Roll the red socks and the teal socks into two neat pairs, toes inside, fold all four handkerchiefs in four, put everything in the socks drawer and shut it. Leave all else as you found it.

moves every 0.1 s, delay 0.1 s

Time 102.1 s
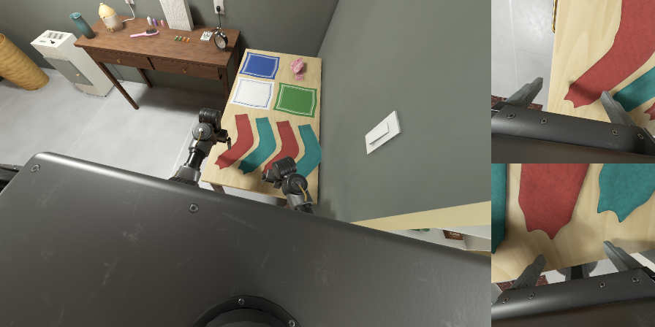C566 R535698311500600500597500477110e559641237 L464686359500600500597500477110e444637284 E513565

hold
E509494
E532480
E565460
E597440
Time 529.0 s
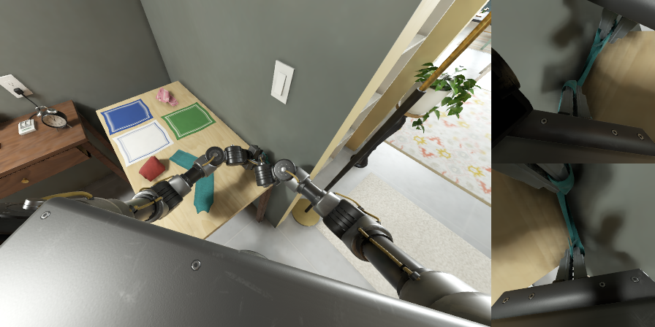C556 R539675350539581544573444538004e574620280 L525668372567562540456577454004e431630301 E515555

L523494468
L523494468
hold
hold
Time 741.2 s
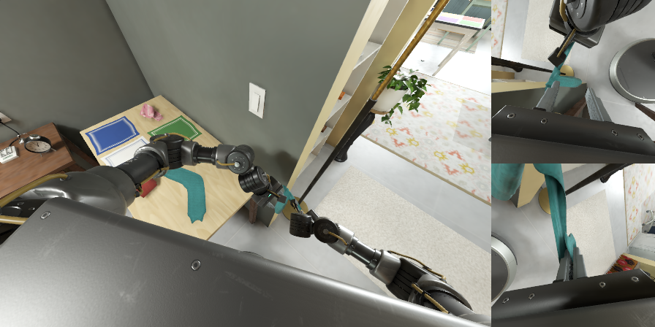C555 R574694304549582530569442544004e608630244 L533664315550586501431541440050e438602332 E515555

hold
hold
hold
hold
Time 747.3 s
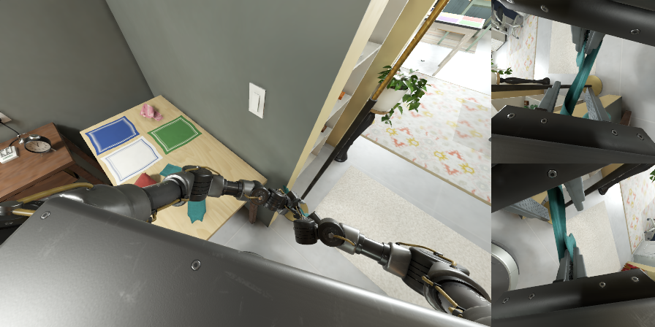C555 R574694305543581541570442541004e616623250 L565694321570570513439568460047e458620314 E515555

L501500499500500501460
L501499499500500500466
hold
hold
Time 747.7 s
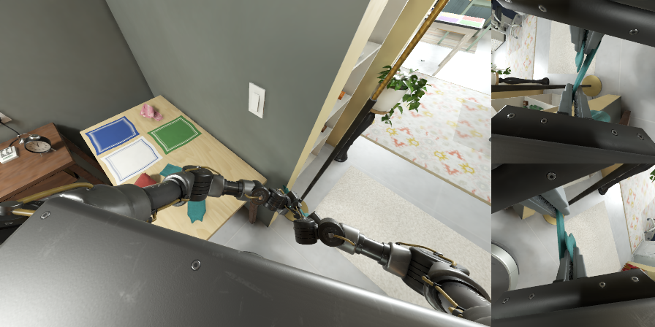C555 R574694305543581541570442541004e615623251 L565695321569571513438568460004e457620314 E515555

hold
hold
hold
hold
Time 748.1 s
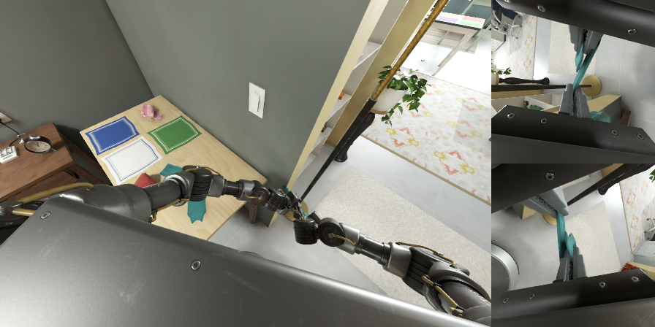C555 R574694305543581541570442541004e615623251 L565695321570571513438568460004e457620314 E515555

hold
hold
hold
hold
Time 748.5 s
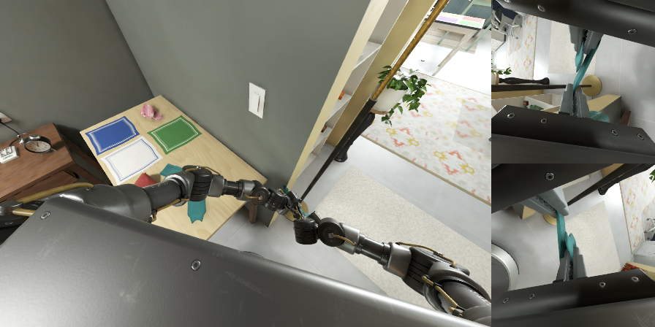C555 R574694305543581541570442541004e615623251 L565695321570571513438568460004e458620314 E515555

hold
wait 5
R502502490 L502499496497496499500
R504502487 L504499492493492499500
R505502485 L506500490491491498500
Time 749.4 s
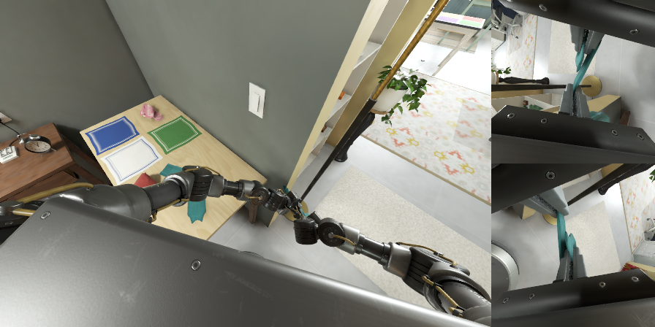C555 R575694304543580541570442541004e616623250 L565695320570571514440567456004e458621312 E515555

R506502484 L507500488491491498500
R506503483 L507499486491491498500
R507503482 L508498484490490498500
R508503479 L510499482490491497500
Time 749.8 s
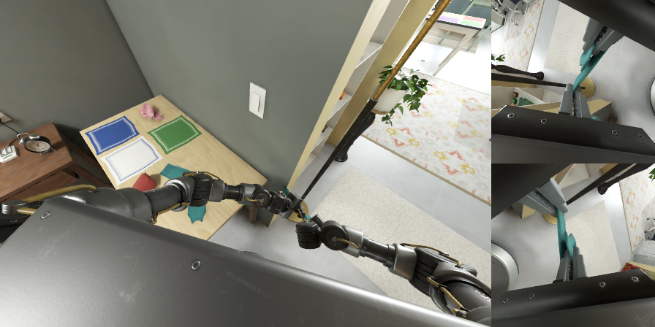C556 R576694301543580541571442540004e619621249 L566695318569571515449562440004e458624308 E515555

R508503478 L511499480490492497500
L510498481493495498500
R506503482497499499500
L509498482
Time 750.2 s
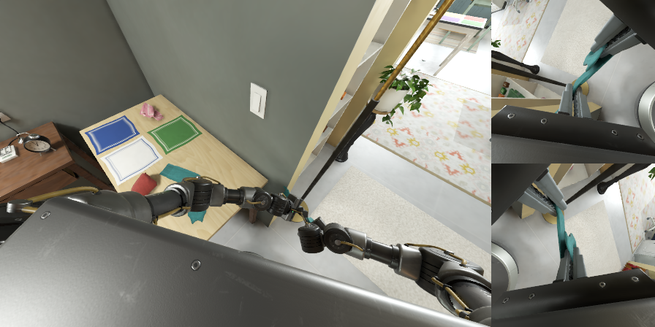C556 R578694299543580542571442539004e621620248 L568695316568571515456557430005e459626305 E515555

hold
hold
hold
hold
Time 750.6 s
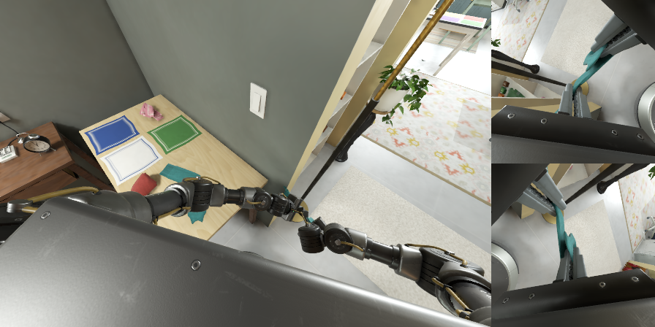C556 R578693298543580542571442539004e621620248 L568695316568571515456557430005e459626305 E515555

hold
hold
hold
hold
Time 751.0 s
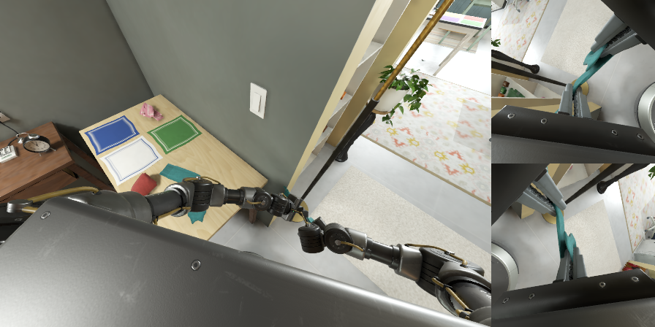C556 R578693298543580542571442539004e621620248 L568695316568571515456557430005e459626305 E515555

hold
hold
hold
hold
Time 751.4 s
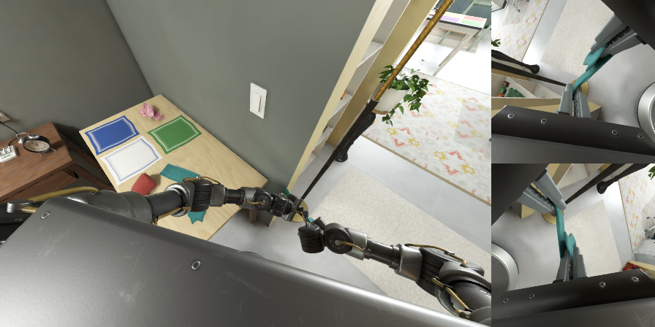C556 R578693298543580542571442539004e621620248 L568695316568571515456557430005e459626305 E515555

hold
hold
hold
hold
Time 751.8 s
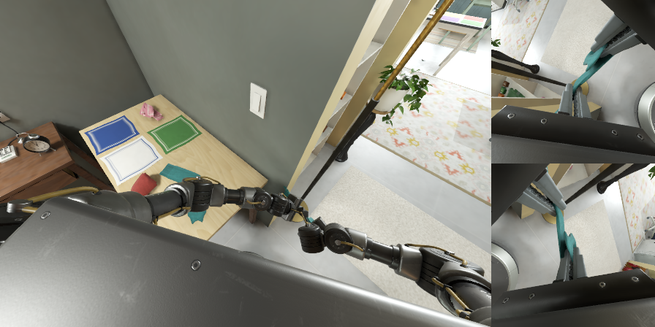C556 R578693298543580542571442539004e621620248 L568695316568571515456557430005e459626305 E515555

R506504480 L510498480501504499500
R507504478 L511498478504507500500
R508504476 L512498476506509500500
R508504476 L513498475505509500500
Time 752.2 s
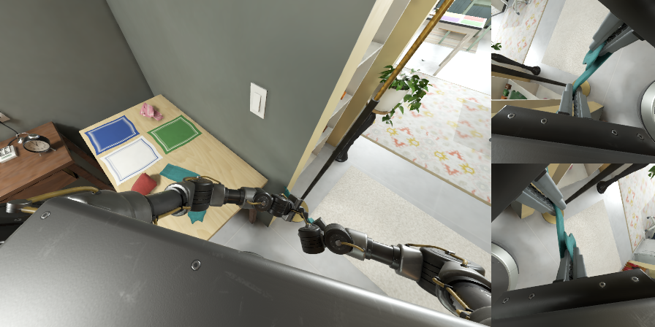C556 R579694297543580542572442538004e622619248 L568695315568571516452560436005e460625305 E515555

R508504477 L512498476503507499500
hold
L511497477498502499500
hold
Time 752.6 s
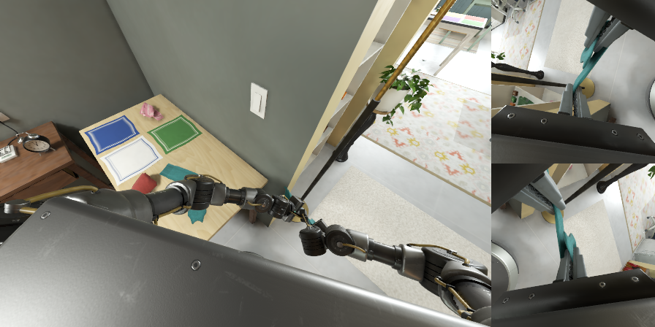C556 R579694296543580542572442538004e623618248 L568695314569571516448563443004e461624306 E515555

R507504478 L512498477
hold
hold
R502504475496500499500 L508497474498504498500
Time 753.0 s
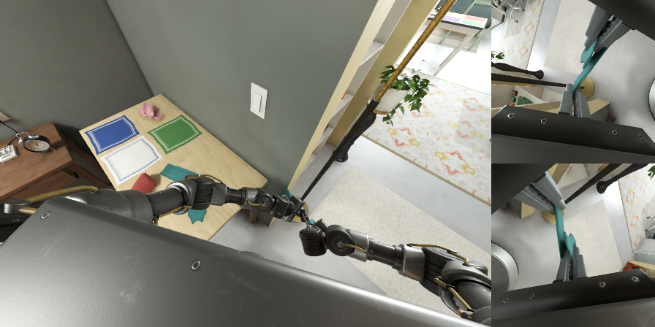C556 R579694296543580542572442538004e623618248 L569695314568571516447563443004e461624305 E515555

R498504471496503499500 L506498472498507498500
R496504469497505499500 L504498470498508499500
R496504469497505498500 L504497469497508499500
R493503473497505499500 L501498477498507499500
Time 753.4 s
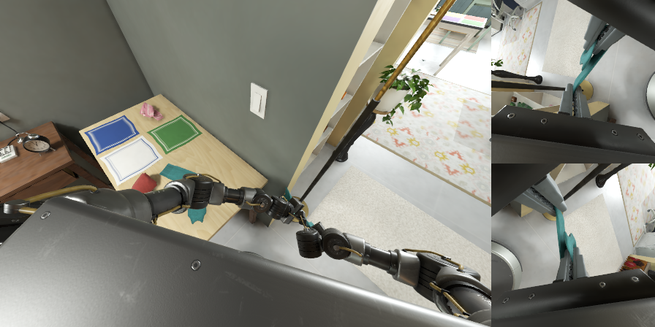C556 R576694293546580538574442534004e620622246 L567695311569571511444563447004e459624307 E515555

R492504477496504499500 L500499479498508499500
R495504479
R500503481497500499500 L505499482
L506498482
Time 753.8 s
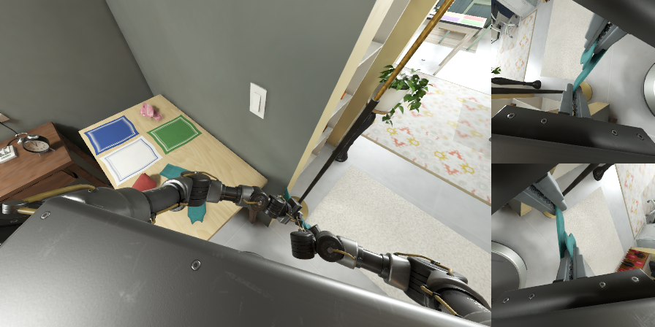C556 R573694290549580535576441529004e615626243 L565695309570571506440563451004e457623308 E515555

R503503482497498500500
hold
hold
hold
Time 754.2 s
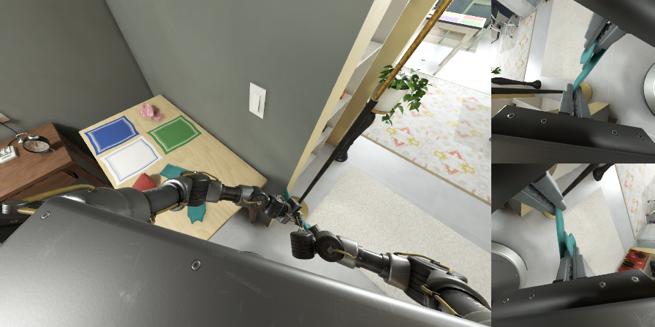C556 R573694291548580536576442529004e615626244 L565695309570571506440563451004e456623309 E515555

hold
hold
hold
hold
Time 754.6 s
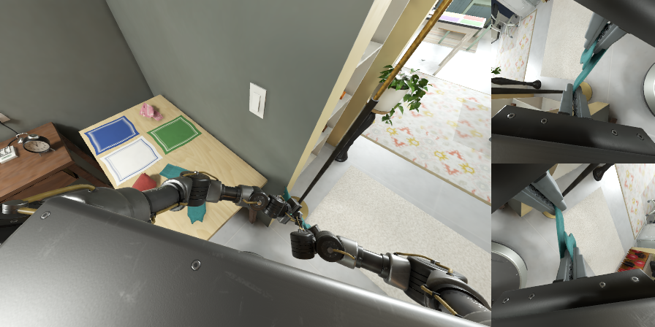C556 R573694291548580536576442529004e615626244 L564695310570571506440563451004e456623309 E515555

hold
hold
hold
hold
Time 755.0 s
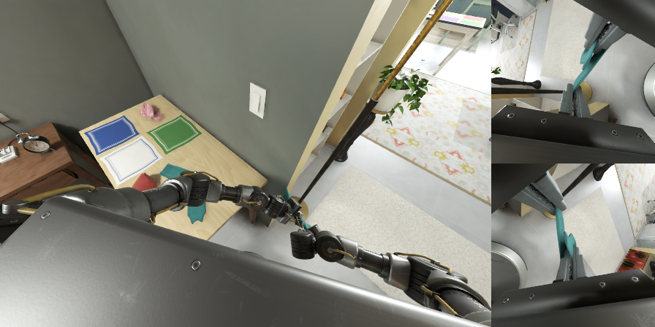C556 R573694291548580536576442529004e615626244 L564695310570571506440563451004e456623309 E515555

hold
hold
hold
hold
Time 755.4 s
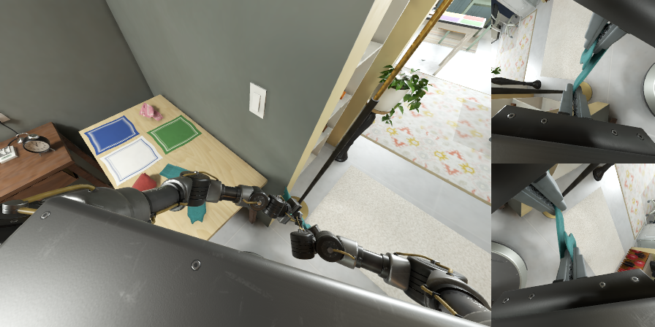C556 R573694291548580536576442529004e615626244 L564695309570571506440563451004e456623309 E515555

R503503480 L508499481
R504503477 L508499478
R505503476 L509499476
R505504475 L509499475
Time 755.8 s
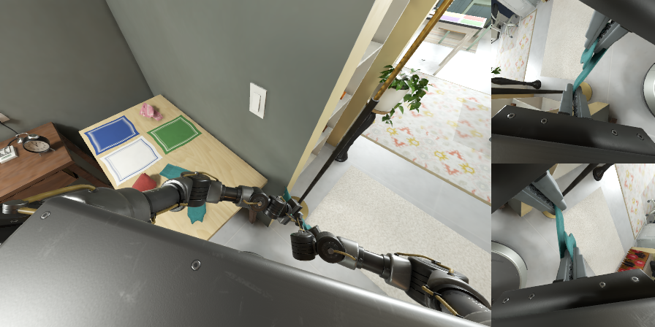C556 R573694289548580536576442528004e616625243 L565695308570571507440563451004e457624308 E515555

R506504474 L510499474
R506504473 L511499472e507503495
R506504474
R505504475 L510498473
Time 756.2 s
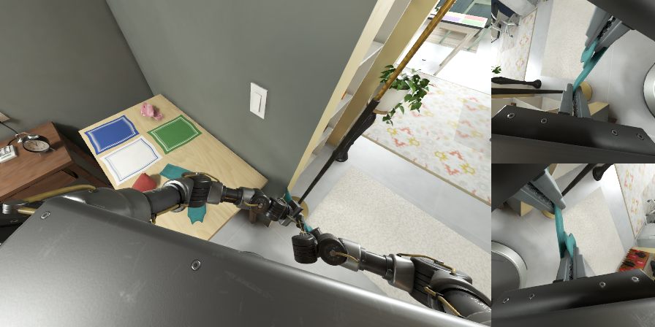C556 R574694287548580536576442528004e617624243 L566695307570571507440563451005e458623307 E515555

hold
hold
hold
hold
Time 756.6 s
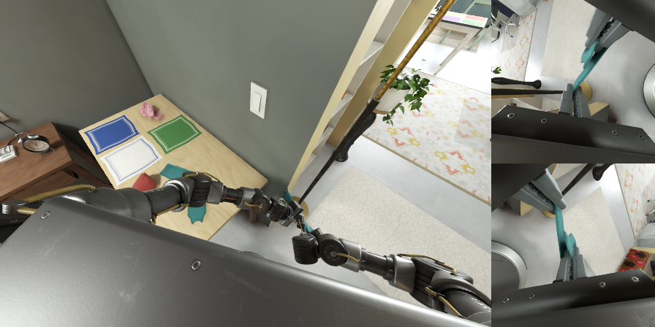C556 R574694287548580536576442528004e618624242 L566695306570571507440563451005e458623307 E515555

R504503477
hold
hold
hold
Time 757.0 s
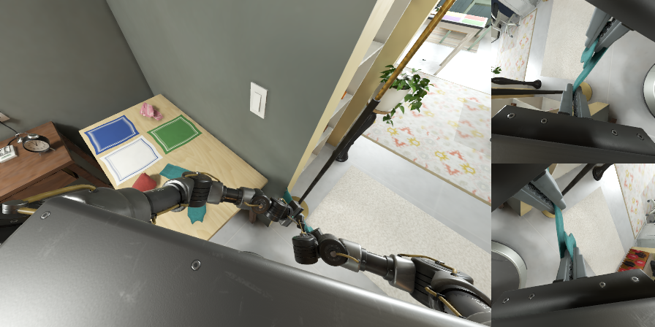C556 R574694287548580536576442528004e617624242 L566695307570571507440563451005e458623307 E515555

hold
hold
hold
hold
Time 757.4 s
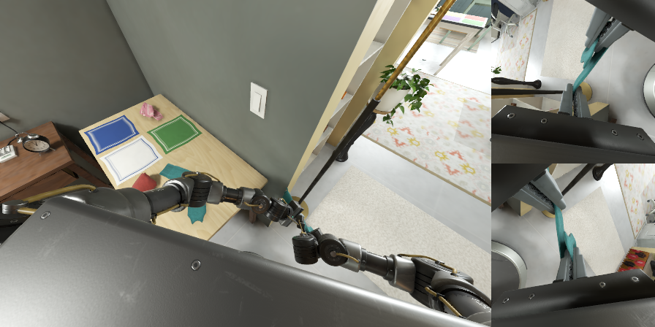C556 R574694287548580536576442528004e617624242 L566695307570571507440563451005e458623307 E515555

hold
hold
hold
hold
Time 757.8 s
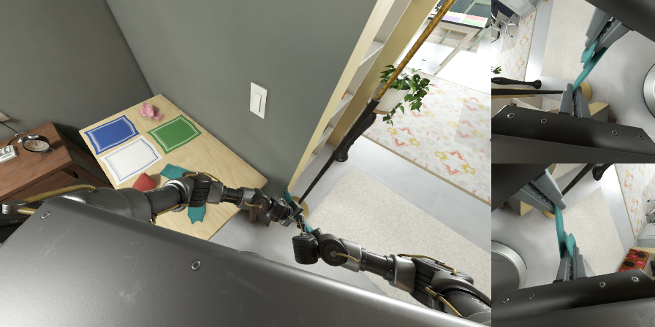C556 R574694287548580536576442528004e617624242 L566695307570571507440563451005e458623307 E515555

hold
hold
hold
R504504475 L509499474
R505504473 L510499472
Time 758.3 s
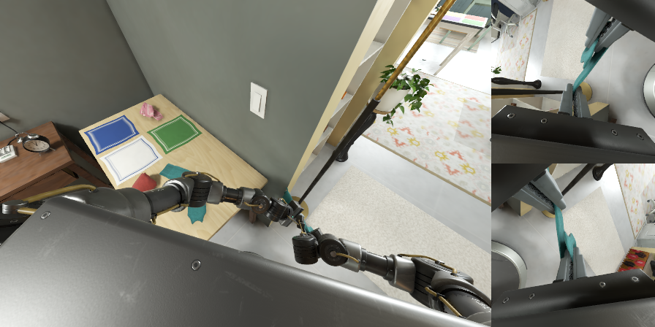C556 R574694287548580536576442528004e618624242 L566695307570571507440563451005e458624307 E515555

R505504472 L510499471
R504502476497499500500 L507499480
R500500492 L500499500
R497502501498499500500 L495501510
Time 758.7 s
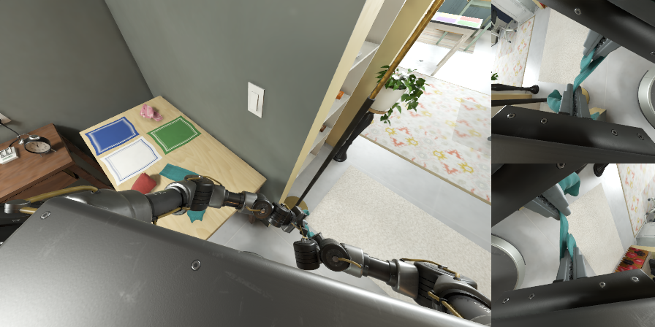C555 R574695285548580535576442530004e616625245 L567695302570571504439563451004e457625310 E515555

R496502503
hold
hold
R500501493
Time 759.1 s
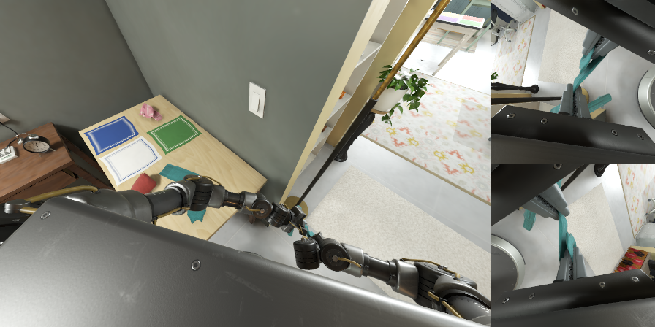C555 R575695284548581534575442531004e617625242 L567695301571571503440562450004e458625308 E515555

L499500505
L499500506
R499502497 L499500506
hold
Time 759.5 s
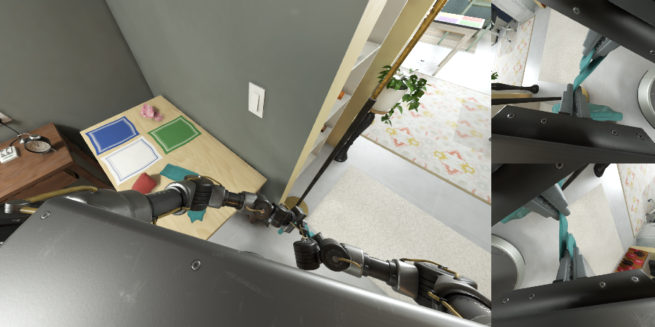C555 R575695284548581534575442531004e617625243 L568695301571571503440562450004e458625308 E515555

R500501495
hold
hold
hold
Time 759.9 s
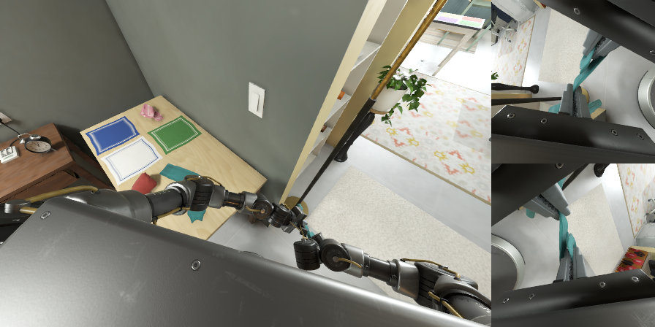C555 R575695284548581535575442531004e617625243 L568695301571571503440562450004e458625308 E515555

hold
hold
hold
hold
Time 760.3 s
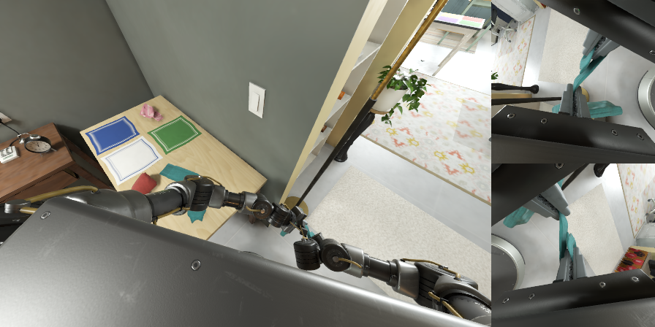C555 R575695284548580535575442531004e617625243 L568695301571571503440562450004e458625308 E515555

hold
hold
hold
hold
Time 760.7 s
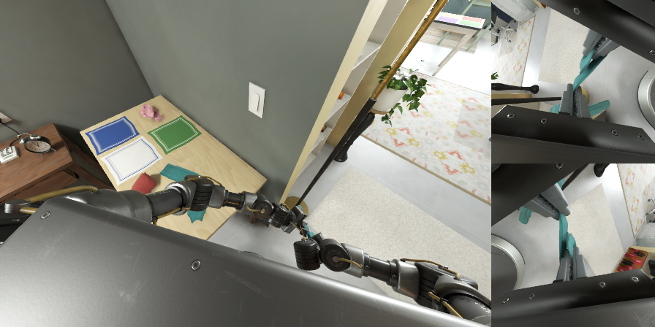C555 R575695284548580534575442531004e617625243 L568695301571571503440562450004e458625308 E515555

hold
hold
hold
hold
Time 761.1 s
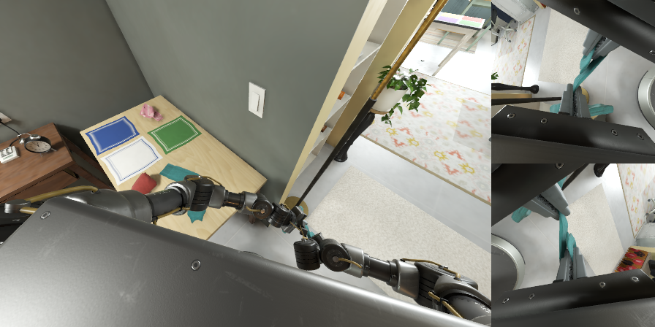C555 R575695284548580534575442531004e617625243 L568695301571571503440562450004e458625308 E515555

hold
hold
hold
hold
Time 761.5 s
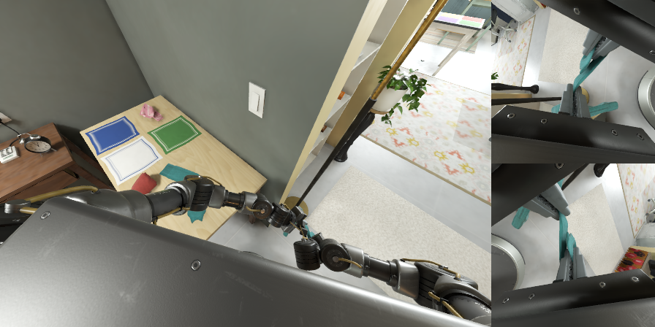C555 R575695284548580534575442531004e617625243 L568695301571571503440562450004e458625308 E515555

hold
hold
hold
hold
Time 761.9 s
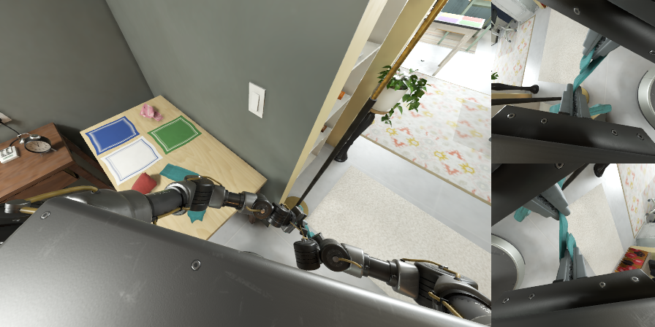C555 R575695284548580534575442531004e617625243 L568695301571571503440562450004e458625308 E515555

hold
hold
hold
hold
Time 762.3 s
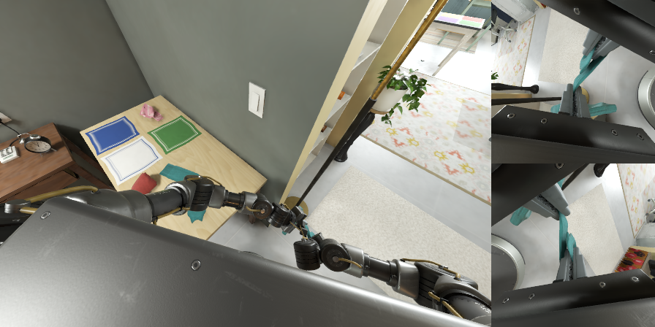C555 R575695284548580534575442531004e617625243 L568695301571571503440562450004e458625308 E515555

hold
hold
hold
hold
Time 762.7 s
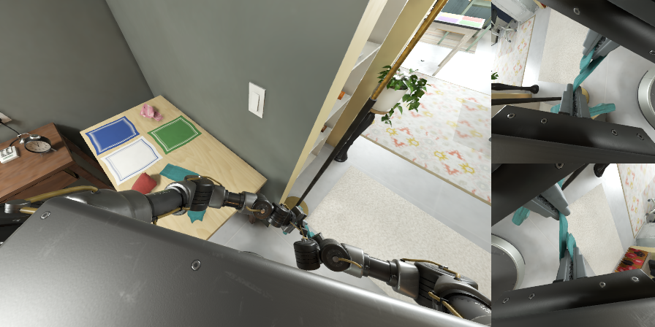C555 R575695284548580534575442531004e617625243 L568695301571571503440562450004e458625308 E515555

hold
hold
hold
hold
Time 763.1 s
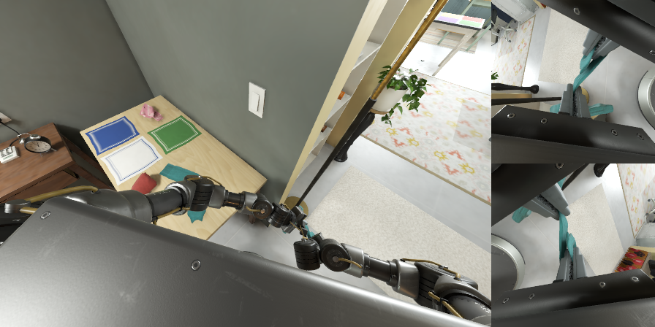C555 R575695284548580534575442531004e617625243 L568695301571571503440562450004e458625308 E515555

hold
hold
hold
hold
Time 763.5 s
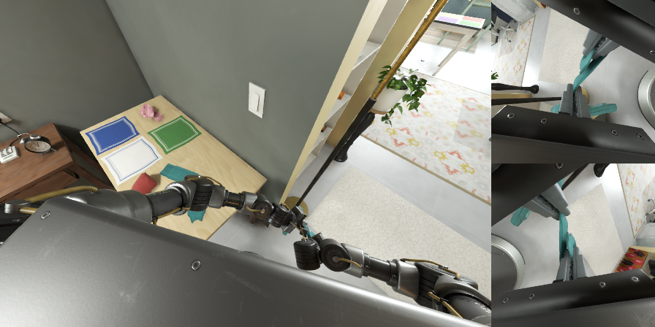C555 R575695284548580534575442531004e617625243 L568695301571571503440562450004e458625308 E515555

hold
hold
hold
hold
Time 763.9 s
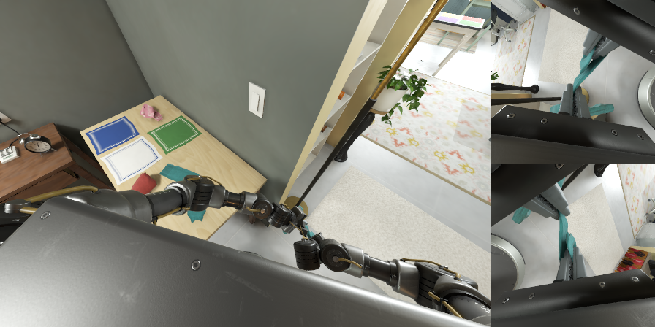C555 R575695284548580534575442531004e617625243 L568695301571571503440562450004e458625308 E515555

hold
hold
hold
hold
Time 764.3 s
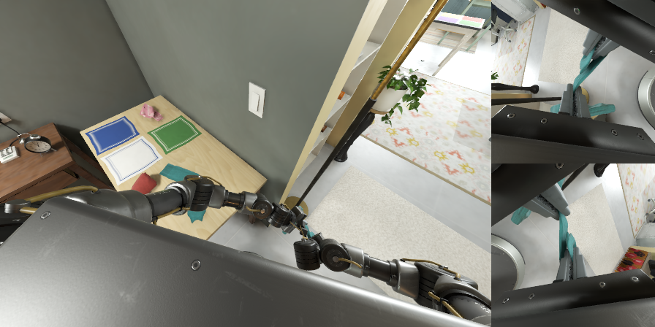C555 R575695284548580534575442531004e617625243 L568695301571571503440562450004e458625308 E515555

hold
hold
hold
hold
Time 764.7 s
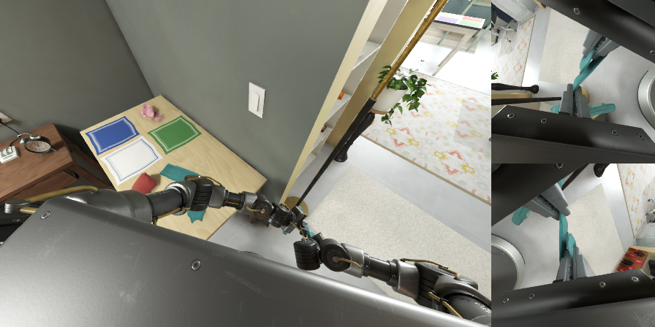C555 R575695284548580534575442531004e617625243 L568695301571571503440562450004e458625308 E515555

hold
hold
hold
L497499505500499500515
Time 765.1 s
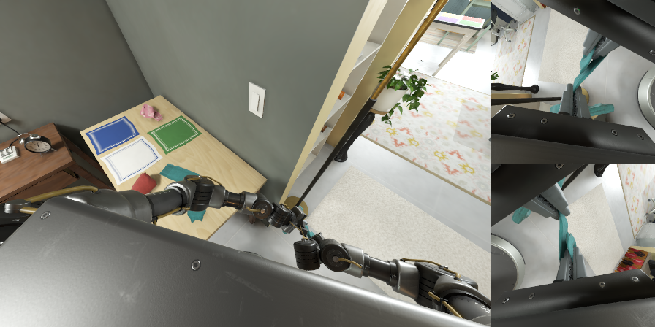C555 R575695284548580534575442531004e617625243 L568695301571571503440562450004e458625308 E515555

L497498505500499500535
L496498506
L494496504501499500535
R502497500 L482487499500500500500
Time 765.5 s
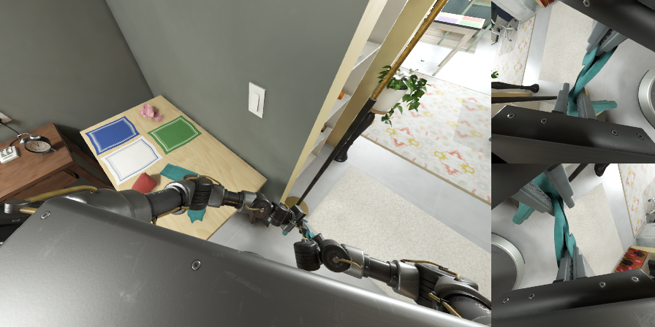C555 R575695283548581534575442532003e617625242 L566694302571571504440562450031e456625309 E515555

R506495501 L468477498500500500512
R507494501 L460471499
R506492502501501501500 L461472499
R505484511504504505500 L467478502500499502500
